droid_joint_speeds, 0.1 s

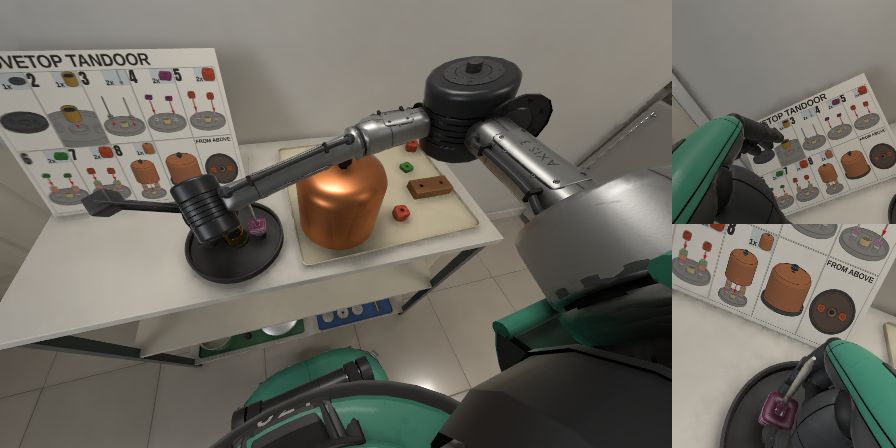R joints 98 16 -104 110 41 -71 120, 464 114 53, 4 35 -94, 99 -11 0, 19, tips 15 23 124, 15 68 126, 7 45 63, -10 43 55, -22 42 51. L joints 105 104 -52 139 96 -65 45, 396 271 365, 34 -25 -91, -94 0 -35, 96, tips 15 12 123, 21 -106 124, 4 -106 125, -13 -107 122, -28 -104 102. Torso joints 206. Base. Camera 147 -28 443, 53 -24 -81, -34 -94 6

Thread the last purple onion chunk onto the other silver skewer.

[0.04, 0.02, 0.05, 0.04, 0.06, -0.04, -0.03, 0.79, -0.001, -0.011, 0.001, -0.001, 0.012, -0.001, 0.000, 0.000, 0.000, 0.000, 0.000, 0.000, 0.000, 0.000, 0.000, 0.00, 0.00, 0.00, 0.00, 0.00, 0.00, 0.00, 0.00, 0.000, 0.000, 0.000, 0.000, 0.000, 0.000, 0.000, 0.000, 0.000, 0.000, 0.000, 0.000, 0.000, 0.000, 0.000, 0.000, 0.000, 0.000, 0.00]
